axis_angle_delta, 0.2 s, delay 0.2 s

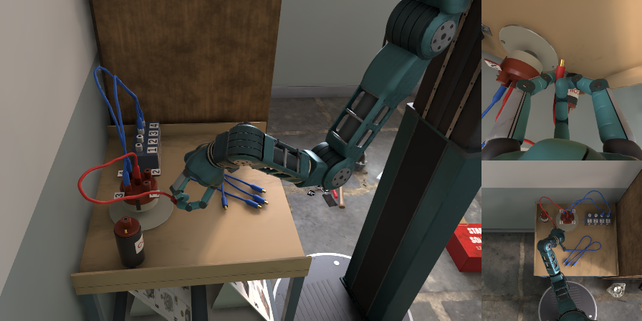R 585 2 89, 57 -3 -82, 12 99 4, 10, tips 0 -18 157, 7 4 146, 12 -7 130. Base. Camera 659 632 705, -26 -74 -62, -96 29 5

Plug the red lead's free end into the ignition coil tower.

position: 0.3 1.4 3.8; rotation: 0.26 -0.97 0.01 24.8; gripper: 1.1; thumb: 0.0 3.2 -1.9; index: -2.0 -1.1 -1.7; middle: 0.0 0.0 0.0
base: 0.0 0.0 0.0
